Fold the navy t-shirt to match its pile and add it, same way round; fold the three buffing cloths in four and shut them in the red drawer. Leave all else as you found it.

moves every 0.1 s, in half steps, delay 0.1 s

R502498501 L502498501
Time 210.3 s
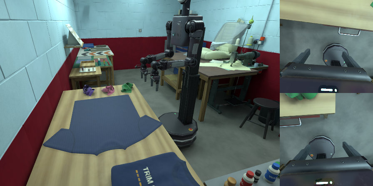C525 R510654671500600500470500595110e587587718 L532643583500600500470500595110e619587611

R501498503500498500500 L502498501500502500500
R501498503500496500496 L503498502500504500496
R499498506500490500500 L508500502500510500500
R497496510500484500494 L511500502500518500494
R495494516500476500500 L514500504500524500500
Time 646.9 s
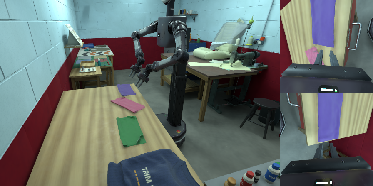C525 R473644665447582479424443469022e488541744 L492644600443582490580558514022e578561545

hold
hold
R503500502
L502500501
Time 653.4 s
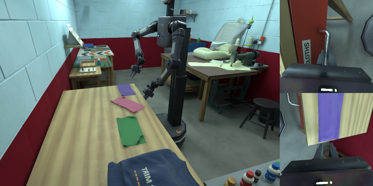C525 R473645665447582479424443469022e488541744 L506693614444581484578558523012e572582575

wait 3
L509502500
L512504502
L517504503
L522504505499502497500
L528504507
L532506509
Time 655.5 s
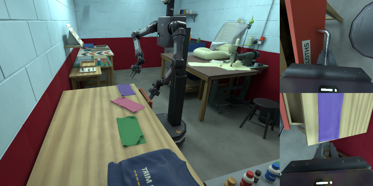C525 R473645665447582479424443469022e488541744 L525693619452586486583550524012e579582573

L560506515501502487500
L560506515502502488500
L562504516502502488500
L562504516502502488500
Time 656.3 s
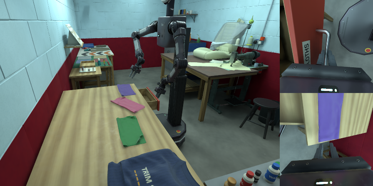C525 R473645665447582479424443469022e488541744 L543693624461591489588541526012e586581572

L524504506
hold
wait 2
L516504504
L520504505501502494500
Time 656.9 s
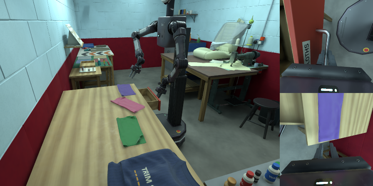C525 R473645665447582479424443469022e488541744 L545693625461591489588540526012e587581572

L524504506
L526504507499502493500
L527504506
L527504506
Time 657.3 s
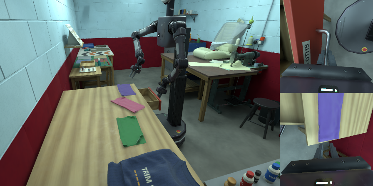C525 R473645665447582479424443469022e488541744 L547693625463592489588539526012e587581572

L526504507501502494500
L526504507
L526504507501502494500
L527504508
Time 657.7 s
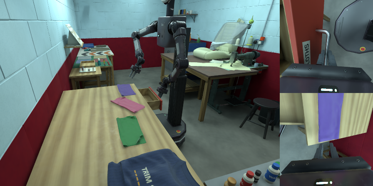C525 R473645665447582479424443469022e488541744 L549693626464593490589538526012e588581572

L526504507499502493500
L527504508
L526504507501504494500
L527504508
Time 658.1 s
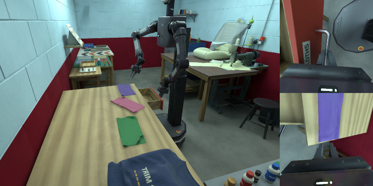C525 R473645665447582479424443469022e488541744 L552693627465593490589536526012e589581572

L526504507501502494500
L527504508
L526504507
L526504507501502494500
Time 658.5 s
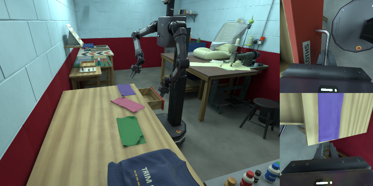C525 R473645665447582479424443469022e488541744 L554693628466594490590535526012e590581572

L526504507
L526506507499502493500
L526506507
L526506507501504494500
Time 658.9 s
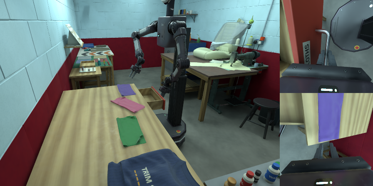C525 R473645665447582479424443469022e488541744 L557693628468594490590533527012e591581572

L526506507501504494500
L526506507
L526506507501502494500
L526506507
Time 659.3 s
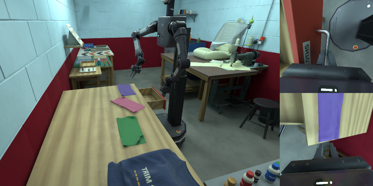C525 R473645665447582479424443469022e488541744 L559693629469595491591532527012e592581572

L526506507501502494500
L526506507
L526506507501504494500
L526506507
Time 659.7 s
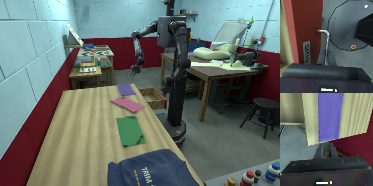C525 R473645665447582479424443469022e488541744 L562693630470595491591531527012e592581572

L526506507499502493500
L526506507
L526506507501504494500
L526506507501504494500
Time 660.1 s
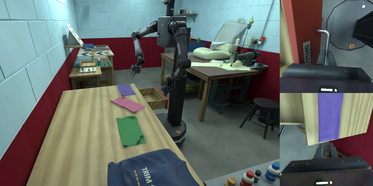C525 R473645665447582479424443469022e488541744 L564693630472596492592529527012e593581573

L526506507
L526506507501502494500
L526506507
L523506508501502494500
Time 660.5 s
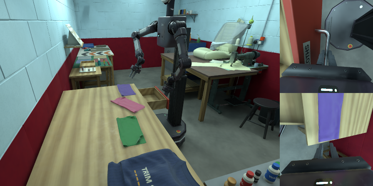C525 R473645665447582479424443469022e488541744 L567693631473596492592528527012e594581573

L524506506
L526506507501504494500
L526506507
L526506507499502493500
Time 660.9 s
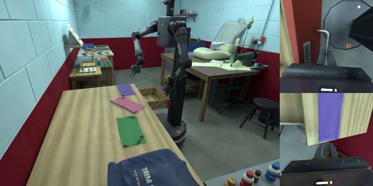C525 R473645665447582479424443469022e488541744 L569693632475596493593526527012e595581573

L526506507
L526506507501504494500
L525506509
L525506509501504494500
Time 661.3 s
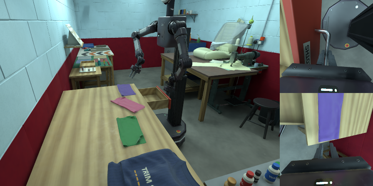C525 R473645665447582479424443469022e488541744 L572693633476597493593525527012e596581573

L526506507
L529506509
L533506511501504494500
L539506513500504491500
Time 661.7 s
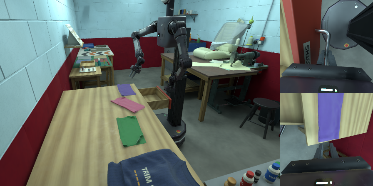C525 R473645665447582479424443469022e488541744 L572693633476597493593525527012e596581573

L542508514
L504500500500500500500
hold
hold
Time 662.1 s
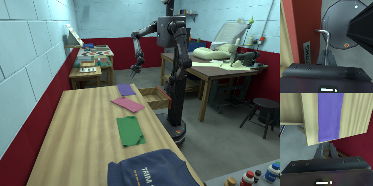C525 R473645665447582479424443469022e488541744 L572693633476597493593525527012e596581573

hold
hold
hold
L500500500500500500500
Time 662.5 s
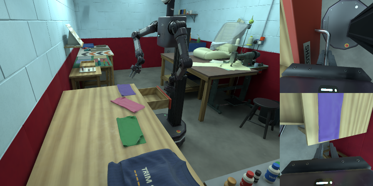C525 R473644665447582479424443469022e488541744 L572693633476597493593525527012e596581573

hold
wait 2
L500500500500500500516
hold
hold
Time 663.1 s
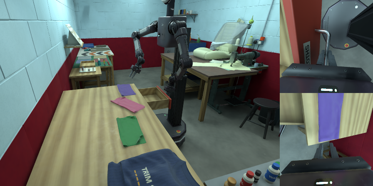C525 R473644665447582479424443469022e488541744 L572693633476597493593525527012e596581573

hold
hold
hold
hold
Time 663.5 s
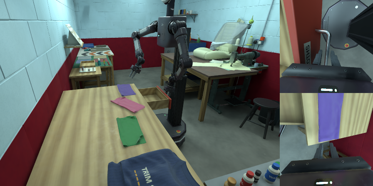C525 R473645665447582479424443469022e488541744 L572693633476597493593525528028e596581573

hold
L503498499
L504496500
L506488501
L511472501
L511456501
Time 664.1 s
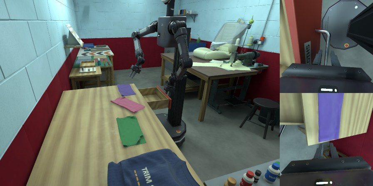C525 R473645665447582479424443469022e488541744 L572692633476597493593525528028e596580573

L511444504
L511434504
L512430502
L511434501
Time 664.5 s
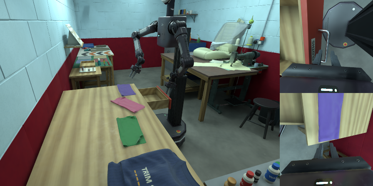C525 R473645665447582479424443469022e488541744 L575680634476597493593525527028e597578568

R502500501500502500500 L505442498500502500500
R500498500498504499500 L498448492500504500522
R501498498497506496500 L487452479500506500500e486480464
R502498497497506496528 L478454465502508501500
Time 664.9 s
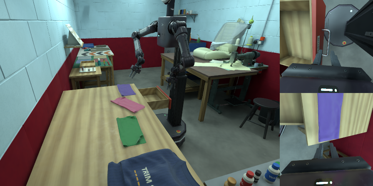C525 R473644665447582479424443470022e489541744 L576666633477597494593524526028e597575563

R503498495497506496500 L467456449502508501500
R501496494497508496500 L458456440503508499500
R504498493499508497500 L451456432503506499500
R502496492498508499500 L446458429502506501500
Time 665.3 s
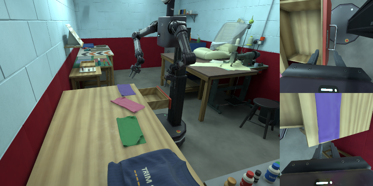C525 R473644664448583480420445475034e490543745 L568656622477597497595523521050e595565550

R503496490497506498500 L440460427502508501500
R503496490497506496500 L434462429503508499500
R501496489497508496500 L432464432503508499500
R501496489497508496500 L435468441501508498500
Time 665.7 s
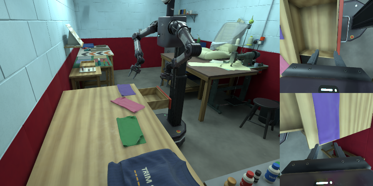C525 R474644662449584482418446481050e490545744 L554647606476597499596523516050e596545537

R504496489497506496500 L437472453502508497500
R504494489496508495500 L435476464502510497500
R505496487494516494500 L434480475502516497500
R504494484491522491500 L432480483501522494500
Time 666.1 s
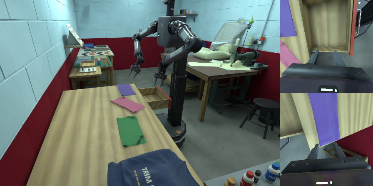C525 R474643659451585483415449487050e492548743 L539641595477597502597522510050e593538533

R505494480492522489500 L428480485502524492500
R503494479492522489500 L423482487501522494500e439526507
R505492475492524489500 L421484490501522494500
R506490473491524491500e513532473 L419484494501524494500
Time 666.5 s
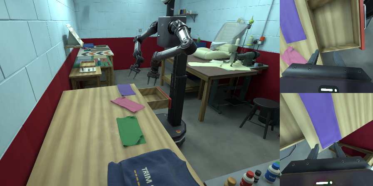C525 R474642654455588485411455504050e495555741 L522637591482598507598518495050e584542534

R505490471491524491500 L420484496501524494500
R506490469491524488500 L421486497501524494500
R506490469491522488500 L424488501501524494500
R506490469492522489500 L427490503501522494500
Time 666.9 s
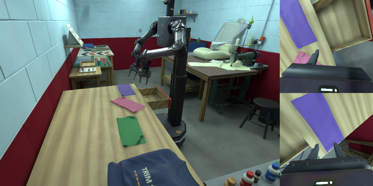C525 R475640647460591488410464524050e499563735 L504634589489599511596514477050e569547537

R505490471492524489500 L433492506501522494500
R505490471491524491500 L438494509500524496500e424494529
R507490472491524491500 L443498512497526496500e421478527
R507490472492524489500 L444498514497526496500e417470529
